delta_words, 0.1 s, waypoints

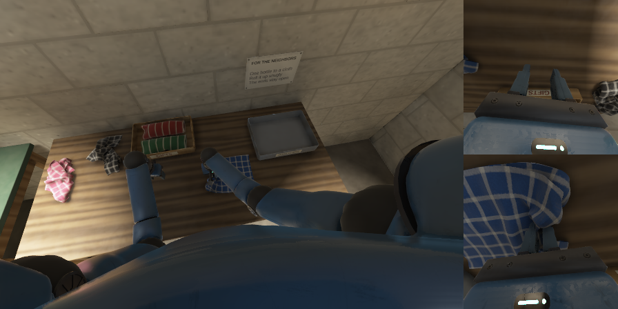R -96 913 372, 0 100 0, -98 0 -19, 14. L -353 811 326, -2 99 13, -100 -2 -2, 43. Base. Camera 928, 0 88 48, 100 0 0

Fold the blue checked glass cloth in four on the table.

R right 5 away 1 tipleft 1 close 4 L right 1 down 1 away 1 ccw 1 B501501500
